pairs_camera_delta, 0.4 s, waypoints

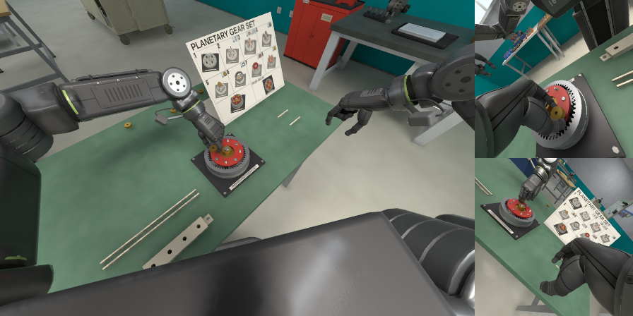R 267 -82 415, 0 54 84, -74 -57 36, 25, tips 12 13 105, 12 66 106, 5 36 62, -9 33 55, -18 33 50. L -76 -31 501, 0 54 84, -87 -42 26, 13, tips 13 -21 104, 12 -56 105, 6 -37 53, -8 -36 47, -19 -35 43. Base. Head -13 57. Camera 486, 0 -54 -84

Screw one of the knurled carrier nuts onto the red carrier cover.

R: position x=+0 y=+0 z=+0 grip=+1 thumb thumb_x=+0 thumb_y=+1 thumb_z=+0 index index_x=+0 index_y=-1 index_z=+0 middle middle_x=+0 middle_y=+1 middle_z=+0 ring ring_x=+0 ring_y=+0 ring_z=+0 little little_x=+0 little_y=+0 little_z=+0 | L: position x=+0 y=+0 z=-1 rotation rx=-0.2 ry=-26.9 rz=-41.3 grip=+2 thumb thumb_x=+1 thumb_y=+1 thumb_z=+0 index index_x=+0 index_y=-2 index_z=+0 middle middle_x=+0 middle_y=+0 middle_z=+0 ring ring_x=+0 ring_y=+0 ring_z=+0 little little_x=+0 little_y=+1 little_z=+0 | base forward=+0 left=+0 turn_left=-0.1 | head pan=+0.2 tilt=-0.1
